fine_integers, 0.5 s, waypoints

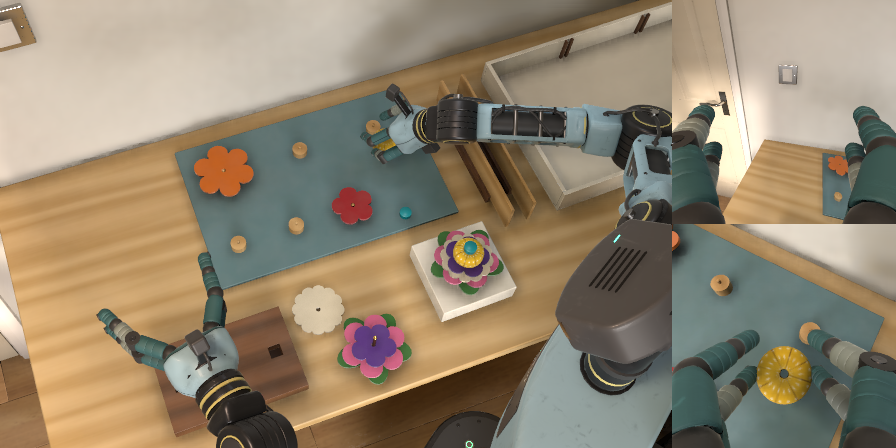R 566 -335 80, 63 -5 -77, -7 -100 0, 39, tips 19 -28 131, 19 27 131, -19 31 132, -19 -31 132. L 538 245 473, 93 -37 -7, -37 -93 -1, 112, tips 19 66 131, 19 -66 131, -19 -66 131, -19 66 131. Base. Camera 150 486 1476, 24 -39 -89, -82 -56 3
56551,-33459,7970,29348,-1059,10455,3934,1857,-2806,13132,1857,2747,13089,-1857,3114,13152,-1857,-3107,13158,53790,24488,47251,20946,-4089,19531,11170,1858,6612,13103,1857,-6615,13100,-1857,-6615,13100,-1857,6616,13100,0,0,0

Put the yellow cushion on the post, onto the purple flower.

51070,-23780,13716,30186,4265,10789,3994,1857,-2845,13154,1857,2820,13109,-1857,1711,12854,-1857,-1695,12856,53770,24505,47253,20939,-4089,19540,11170,1858,6612,13103,1857,-6616,13100,-1857,-6616,13100,-1857,6616,13100,11,-10,3
